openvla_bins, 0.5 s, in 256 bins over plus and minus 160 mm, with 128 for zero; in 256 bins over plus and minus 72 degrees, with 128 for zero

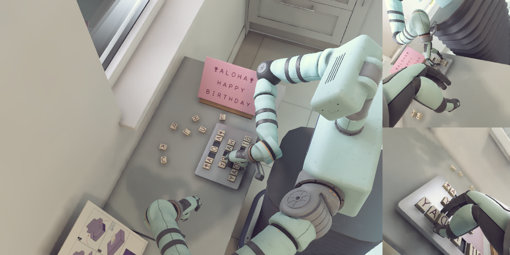R 160 139 1490, 6 49 87, -93 -30 23, 23, tips 13 20 105, 18 56 105, 4 56 105. L -3 272 1324, 6 49 87, -68 66 -32, 32, tips 13 -17 104, 18 -61 105, 3 -62 105. Base. Camera 1403, -6 -49 -87

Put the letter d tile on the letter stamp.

128 128 128 128 128 128 115 128 124 128 128 132 128 128 131 128 128 128 128 128 128 128 101 128 128 128 128 128 128 128 128 128 128 128 128
